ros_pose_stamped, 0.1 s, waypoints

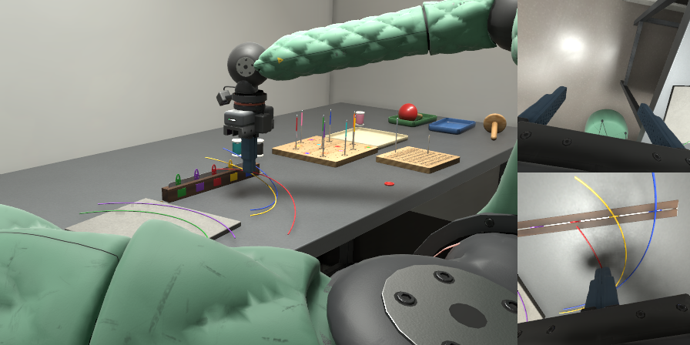R 845 -368 55, 0 0 -100, 17 -98 0, 0. L 876 235 169, 0 0 -100, 0 -100 0, 110. Camera -42 476 398, 69 -67 -28, -70 -72 1
right_pose: {position: {x: 0.8450, y: -0.3679, z: 0.0553}, orientation: {x: -0.996, y: -0.087, z: 0.001, w: 0.002}}
right_gripper: {position: 0.0000}
left_pose: {position: {x: 0.8764, y: 0.2350, z: 0.1685}, orientation: {x: -1.000, y: 0.000, z: 0.001, w: 0.001}}
left_gripper: {position: 0.1100}

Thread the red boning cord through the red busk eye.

right_pose: {position: {x: 0.8464, y: -0.3691, z: 0.0560}, orientation: {x: -0.996, y: -0.087, z: 0.001, w: 0.002}}
left_pose: {position: {x: 0.8765, y: 0.2352, z: 0.1687}, orientation: {x: -1.000, y: 0.000, z: 0.001, w: 0.001}}
